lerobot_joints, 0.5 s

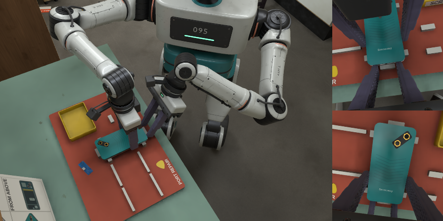R joints 110 31 -99 86 -73 93 102, 501 -152 44, 0 0 -100, -74 -67 0, 73. L joints 76 6 -62 102 -119 96 37, 456 -102 34, 33 -36 -87, -74 -67 0, 35. Torso joints 201. Camera 931 59 870, -55 -12 -83, -23 97 1
{"right_j1.pos": 110.4, "right_j2.pos": 31.0, "right_j3.pos": -98.7, "right_j4.pos": 85.8, "right_j5.pos": -72.7, "right_j6.pos": 93.1, "right_j7.pos": 101.7, "right_grip.pos": 57, "left_j1.pos": 75.6, "left_j2.pos": 5.8, "left_j3.pos": -61.6, "left_j4.pos": 102.3, "left_j5.pos": -119.3, "left_j6.pos": 96.1, "left_j7.pos": 36.6, "left_grip.pos": 27, "t1.pos": 201.1}

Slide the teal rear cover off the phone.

{"right_j1.pos": 110.7, "right_j2.pos": 30.7, "right_j3.pos": -98.4, "right_j4.pos": 85.2, "right_j5.pos": -72.2, "right_j6.pos": 93.7, "right_j7.pos": 101.4, "right_grip.pos": 49, "left_j1.pos": 75.2, "left_j2.pos": 5.6, "left_j3.pos": -62.0, "left_j4.pos": 101.8, "left_j5.pos": -120.3, "left_j6.pos": 94.9, "left_j7.pos": 36.3, "left_grip.pos": 27, "t1.pos": 200.8}
